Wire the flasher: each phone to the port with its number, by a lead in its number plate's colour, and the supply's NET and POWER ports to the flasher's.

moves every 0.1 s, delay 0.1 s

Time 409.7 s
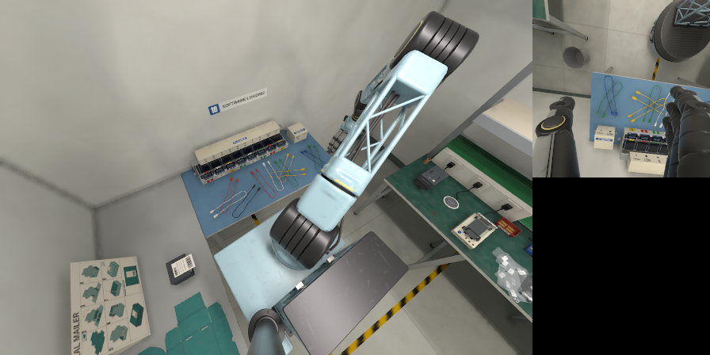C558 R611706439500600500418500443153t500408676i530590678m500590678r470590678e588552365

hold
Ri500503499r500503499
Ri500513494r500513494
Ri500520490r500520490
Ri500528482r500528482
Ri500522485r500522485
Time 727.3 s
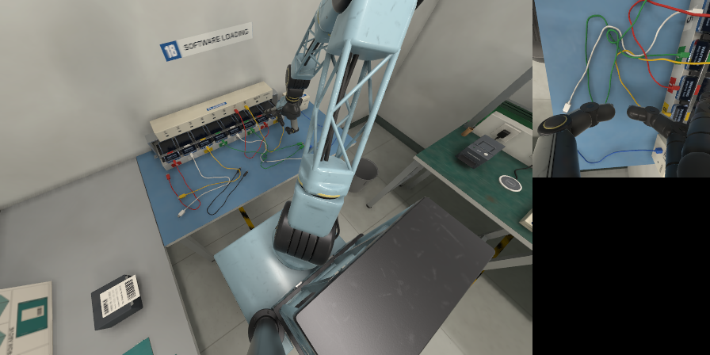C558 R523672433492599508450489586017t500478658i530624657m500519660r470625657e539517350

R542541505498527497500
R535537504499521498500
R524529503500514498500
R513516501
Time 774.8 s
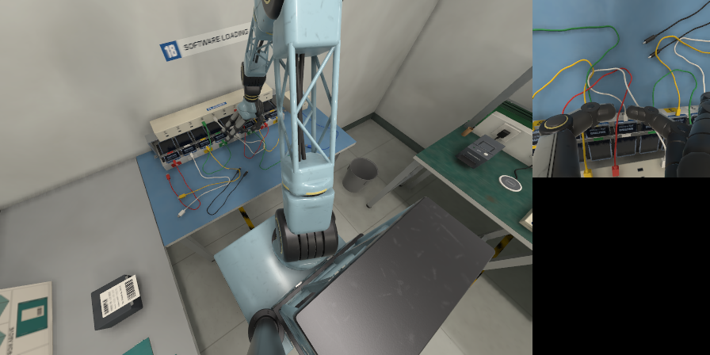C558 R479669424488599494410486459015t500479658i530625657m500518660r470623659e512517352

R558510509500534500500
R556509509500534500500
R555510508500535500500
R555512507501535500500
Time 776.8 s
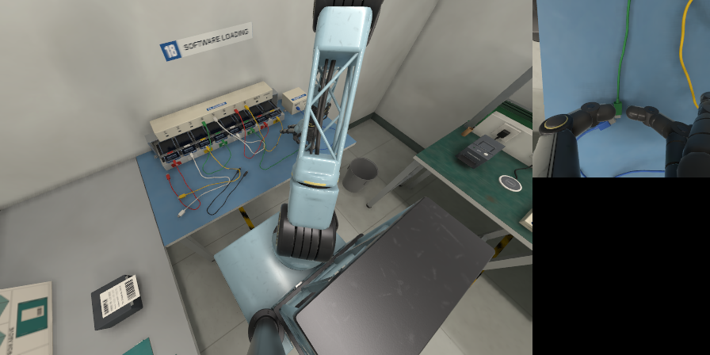C558 R544700427490599512435484575015t500479658i530625657m500518660r470623659e535529367

R499513499
R500510499
R500505500
Rm500501500
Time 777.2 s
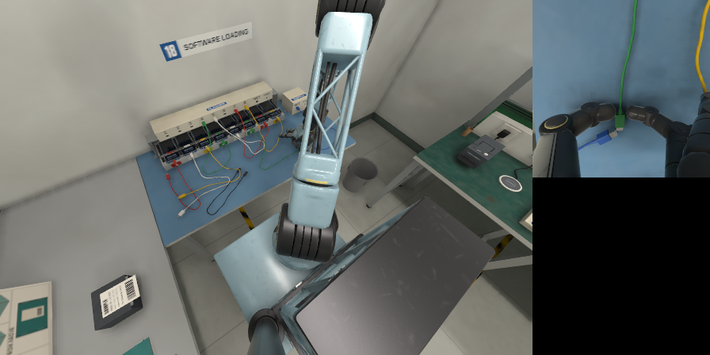C558 R543705426490599512435484574015t500480658i530625657m500518660r470623659e537532371

Rt500501501m500499501r500502498
Rt500504501m500496501
hold
Rt500504501m500495500
Rt500503501m500494500
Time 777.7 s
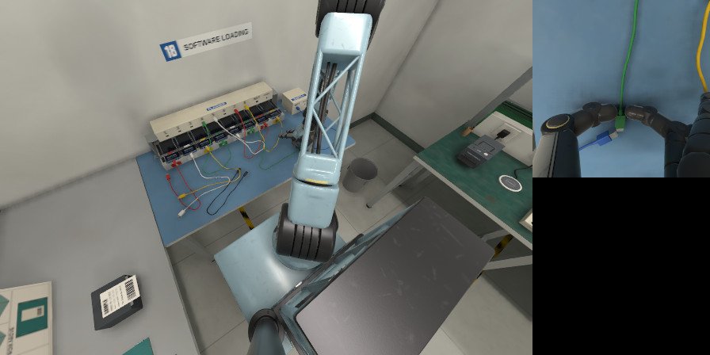C558 R543706426490599512435484574009t500483657i530625657m500515661r470622659e537532371

Rt500503501m500494500
Rt500503501m500494500
Rt500503500m500494499
Rt500504500m500499499
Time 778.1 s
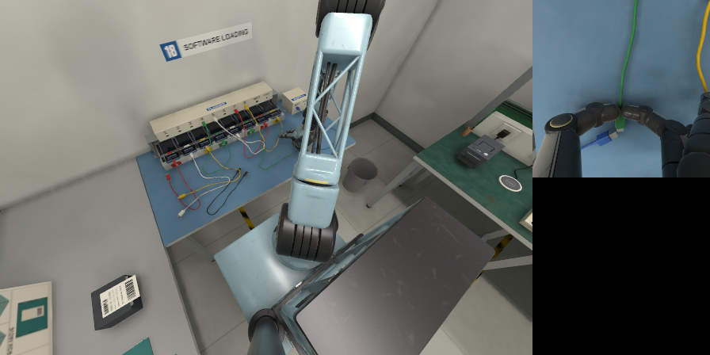C558 R543706426490599512435484574000t500486657i530625657m500509661r470622659e538532371

Rt500502499i500499501m500495497r500502498
Rt500507496i500494505m500486491r500499501
Rt500511492i500493506m500478485r500495504
Rt500513491i500493506m500476483r500492506
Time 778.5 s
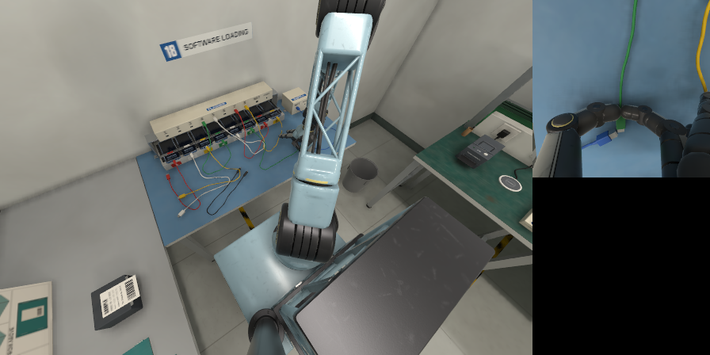C558 R543706426490599512435484574000t500487658i530623658m500508661r470621660e538532371

Ri500492506r500491507
Ri500492506r500492506
Ri500492506r500492505
Ri500492505r500494504
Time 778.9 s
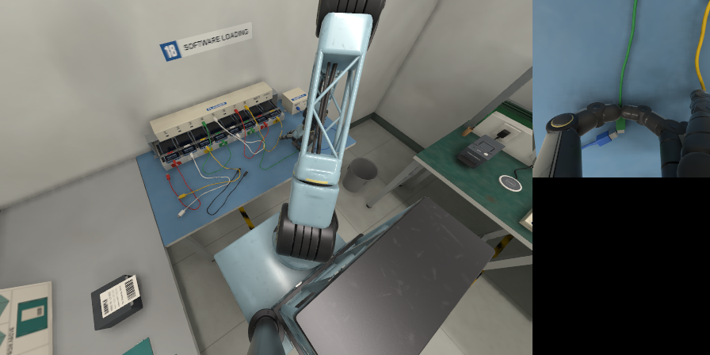C558 R543706426490599512435484574000t500488657i530614666m500508660r470613667e538532371

R500499500i500492505r500495503
R500496500r500494503
R500488500i500493504r500496502
R499480500t500514491r500496502
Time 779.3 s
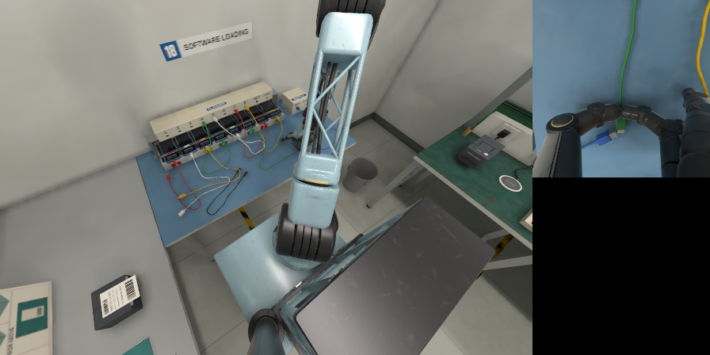C558 R543705426490599512435484574000t500488658i530605672m500508660r470605672e538532370

R499475500r500495502
R500477500
R501485500i500498501r500496502
Rr500496502
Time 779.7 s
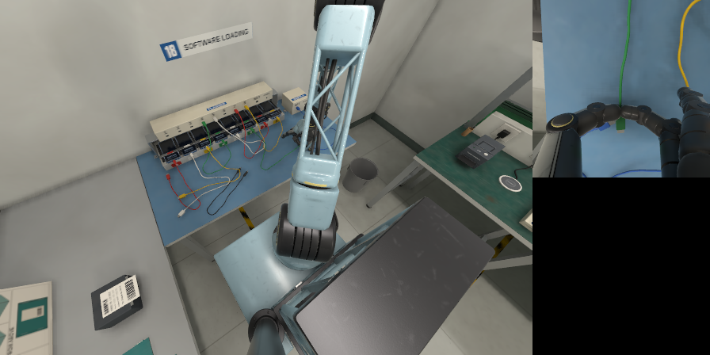C558 R543696427490599512435484574000t500488658i530600674m500508661r470598675e534526365

hold
hold
R491492494
R480484487
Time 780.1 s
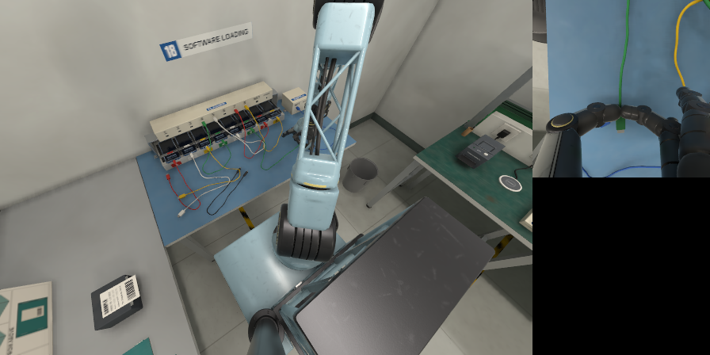C558 R543695426489599512435484574000t500488658i530599675m500508661r470595676e534526364

R470475480
R464471477
R460470476
R456471478
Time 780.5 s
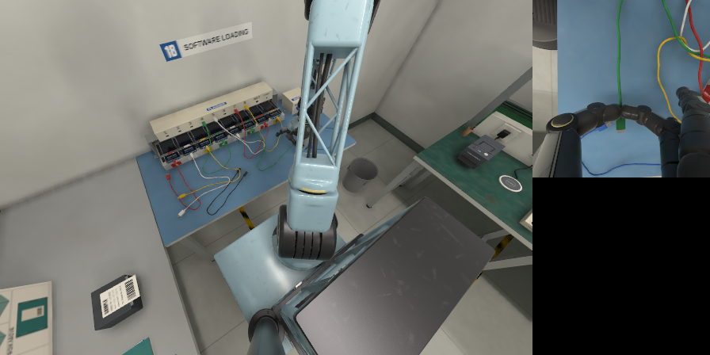C558 R532686419490599512435484574000t500488658i530599675m500508661r470595677e526518353

R454472481
R453473484e471484466
R451474487
R449476490
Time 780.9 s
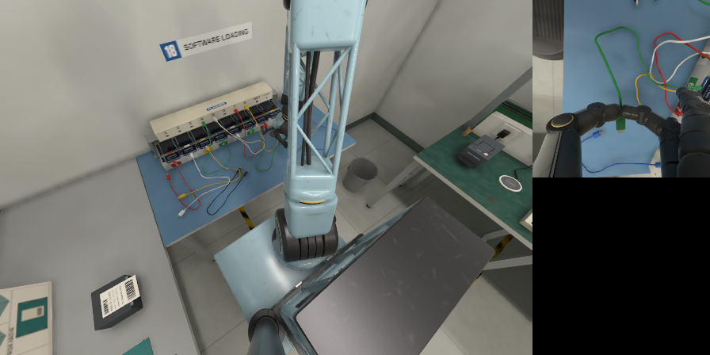C558 R514674411490599512435484574000t500488658i530599675m500508661r470595677e514510338

R449477493
R449479496500498500500
R450485505499491500500
R454492514498482501500
